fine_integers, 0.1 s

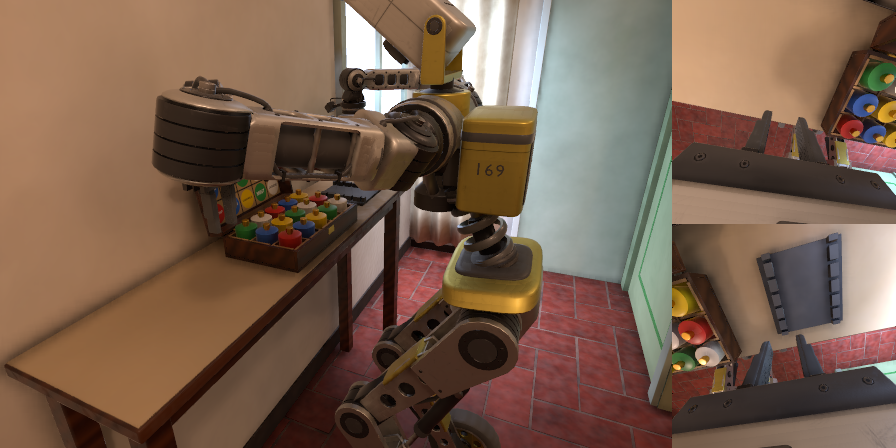R 345 -302 143, 0 0 -100, -1 -100 0, 34. L 354 269 155, 0 -1 -100, -1 -100 1, 34. Base. Camera -134 808 436, 41 -83 -39, -90 -43 -3
34458,-30189,14280,31407,-224,-14,3382,35443,26857,15515,31322,-143,53,3383,0,0,0

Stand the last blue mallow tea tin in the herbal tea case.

34459,-30208,14251,31402,-225,-21,3382,35389,27726,14479,31417,-291,0,3383,-15,-1,0
